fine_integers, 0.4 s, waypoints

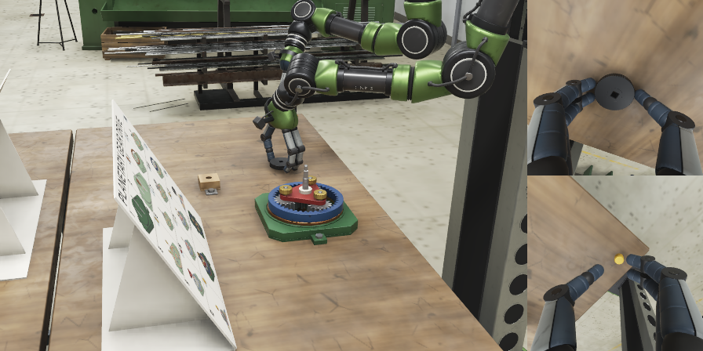R 306 -416 62, 0 0 -100, -81 -59 0, 32, tips 0 -25 145, 12 24 147, -12 24 146. L 465 -99 18, 0 0 -100, 32 -95 0, 55, tips 0 36 146, 12 -35 147, -12 -36 147. Base. Camera 1010 1247 622, -32 -86 -41, -94 35 0
30619,-41616,6175,-27989,14193,17,3150,0,-2470,14506,1152,2387,14664,-1151,2393,14630,46545,-9872,1841,-30964,-5115,61,5501,0,3631,14562,1152,-3524,14706,-1151,-3637,14693,0,0,0

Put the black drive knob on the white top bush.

30625,-41618,6169,-27988,14193,21,3168,0,-2473,14502,1152,2408,14671,-1152,2402,14625,46549,-9873,1841,-30968,-5116,63,3444,0,1950,14245,1151,-2212,14482,-1152,-2325,14466,3,14,-1
